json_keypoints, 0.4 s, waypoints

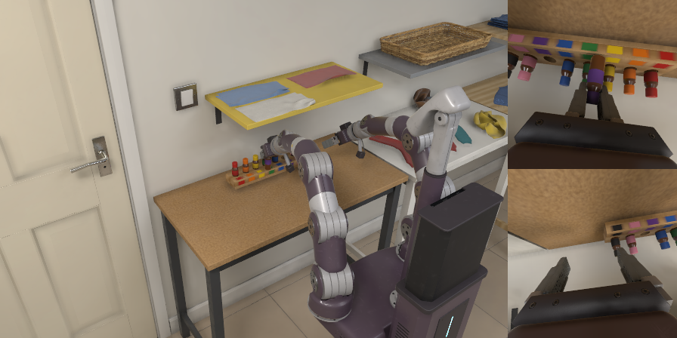R 573 -270 114, 77 2 -63, -3 100 0, 88. L 653 4 107, 75 -11 -65, 14 99 0, 24. Base. Camera -606 872 1027, 71 -45 -54, -55 -84 -2
{"right": {"points": [480.1, -272.3, 189.7, 574.3, -323.6, 113.4, 571.4, -215.5, 113.8]}, "left": {"points": [562.5, 16.3, 185.5, 655.9, 25.2, 107.6, 649.6, -17.9, 107.4]}, "base": [0.0, 0.0, 0.000]}

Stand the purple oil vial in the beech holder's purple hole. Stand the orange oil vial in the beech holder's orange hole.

{"right": {"points": [464.3, -326.7, 189.5, 557.1, -382.1, 113.0, 556.5, -270.0, 113.1]}, "left": {"points": [565.8, -61.4, 185.0, 659.0, -57.1, 107.0, 652.1, -96.4, 106.8]}, "base": [0.0, -0.1, 0.000]}
